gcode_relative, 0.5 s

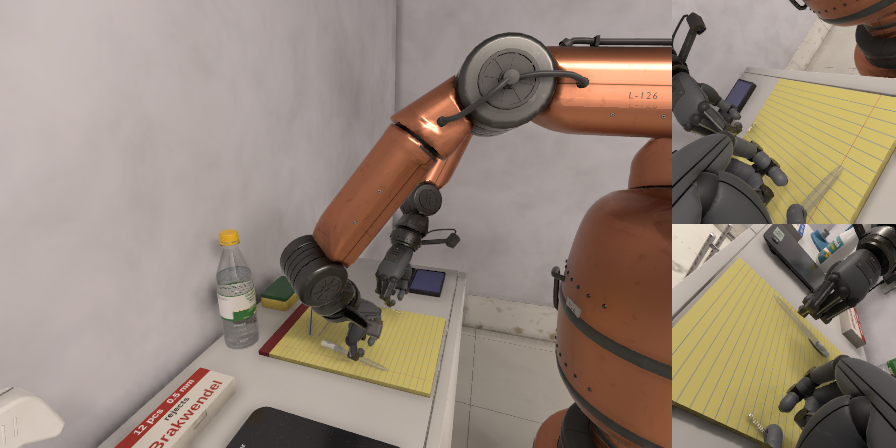R 495 54 28, 0 0 -100, 34 94 0, 7, tips 15 26 91, 15 53 92, 5 37 62, -9 34 56. L 507 223 32, 0 -1 -100, 22 97 -1, 11, tips 14 -23 91, 15 -56 92, 5 -36 62, -8 -34 55. Camera 350 711 425, 36 -88 -32, -93 -37 -3

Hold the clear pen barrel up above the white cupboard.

T1 G91 G1 X0.0 Y0.0 Z0.0 A0.0 B0.0 C0.0 S6.3
T2 G91 G1 X2.4 Y-0.9 Z-10.9 A0.0 B0.0 C0.0 S10.6
